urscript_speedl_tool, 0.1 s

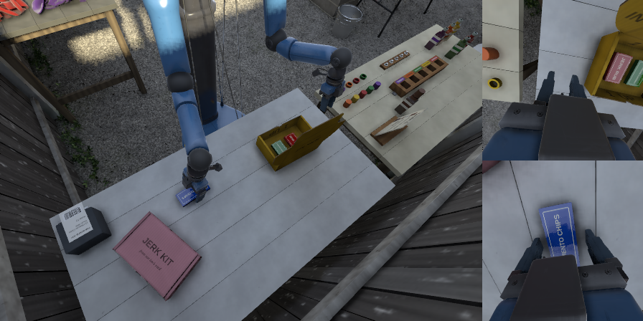R -127 868 279, -20 97 -15, -61 0 79, 86. L 450 764 658, 14 97 -20, -82 0 -57, 32. Base. Camera 893, 7 90 43, 100 -8 0

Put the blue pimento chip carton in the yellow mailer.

speedl(in_tool([-0.008, -0.002, 0.018, 0.01, 0.08, 0.02]), a=5) # right
rq_move(33) # right
speedl(in_tool([0.000, 0.000, 0.000, 0.00, 0.00, 0.00]), a=5) # left
rq_move(167) # left
set_base([0.000, 0.000, 0.00])
